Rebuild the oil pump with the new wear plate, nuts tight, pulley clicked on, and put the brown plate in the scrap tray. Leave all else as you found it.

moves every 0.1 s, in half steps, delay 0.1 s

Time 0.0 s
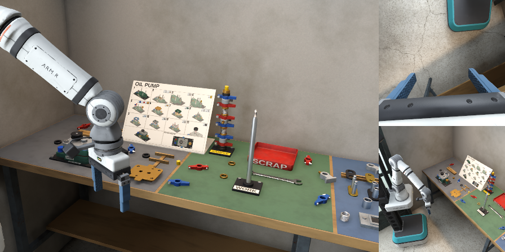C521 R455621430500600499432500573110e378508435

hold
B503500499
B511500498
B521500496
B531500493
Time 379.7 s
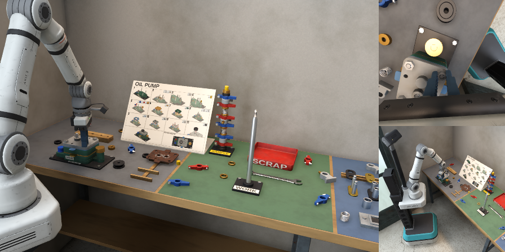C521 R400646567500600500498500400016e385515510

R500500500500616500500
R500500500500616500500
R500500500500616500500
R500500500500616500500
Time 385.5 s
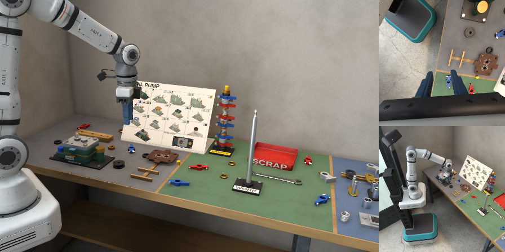C521 R451605528500600500508500600036e387504474

hold
R500492500e500492500
R500478500e500478500
R502462501e500464500
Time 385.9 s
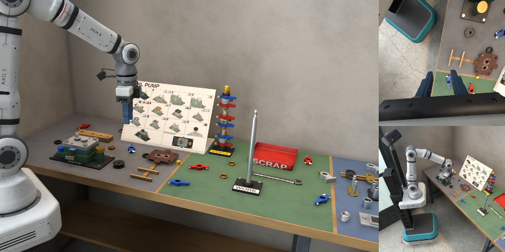C521 R451604528500600500508500600036e387504473

R500450500e498458499
R500446500e497456498
R500452500e498456499
R500456500e500456500
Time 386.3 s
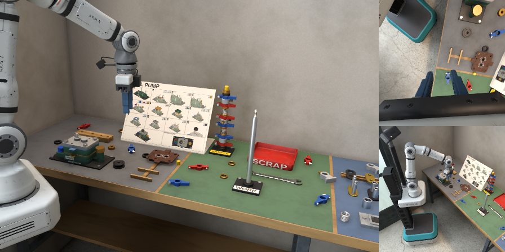C521 R451594528500600500508500600036e387496473

R500458500e500456500
R500456500e500456500
R500458500e500456500
R500458500e500456500
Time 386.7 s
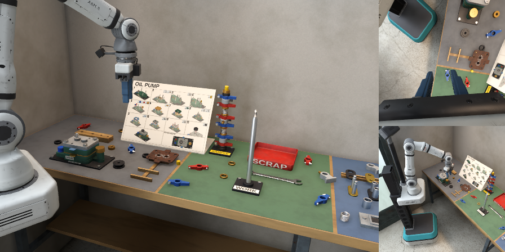C521 R451585528500600500508500600036e387487473

R498460499e500456500
R498466499e503456502
R500482500e505470503
hold
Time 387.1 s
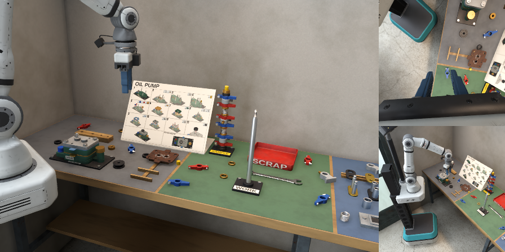C521 R450577528500600500508500600036e387478473

hold
hold
hold
R500498500
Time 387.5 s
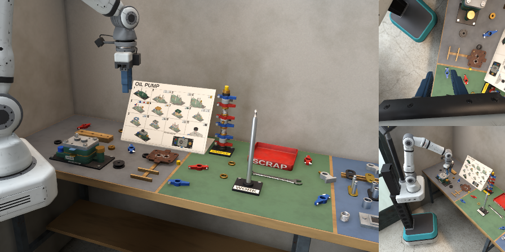C521 R451578528500600500508500600036e387476474

B501500498
B502500493
B504500485
B506500474
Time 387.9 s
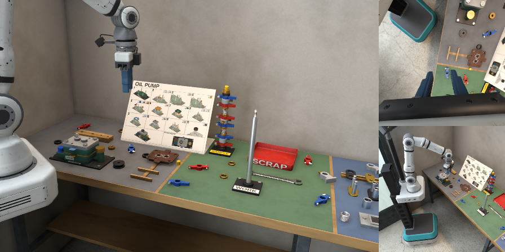C521 R451577528500600500509500600036e388476474

R501500498 B508500464
B510499454
B512499445
B514498436
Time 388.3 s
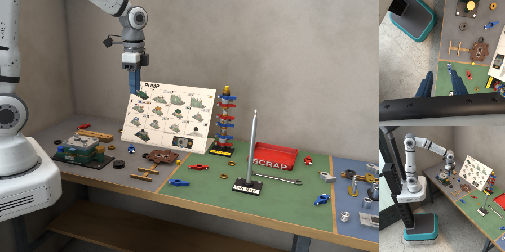C521 R459577524500600500515500599036e391476474

R503500500 B515498429
B517497421
B519496414
R501500498 B521495408
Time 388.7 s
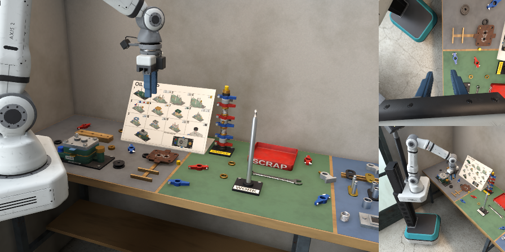C521 R474577513500600500530500595036e399476474

B521496403
B522494400
B524491401
B523492401
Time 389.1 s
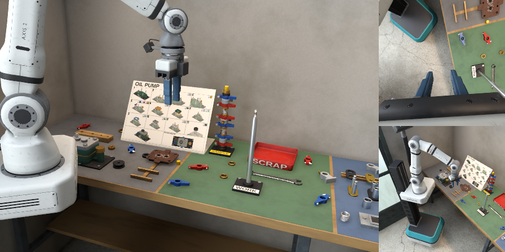C521 R492577492500600499551500586036e410476472

R500500500500502500500 B522493399
B525488405
B526486409
B521490410
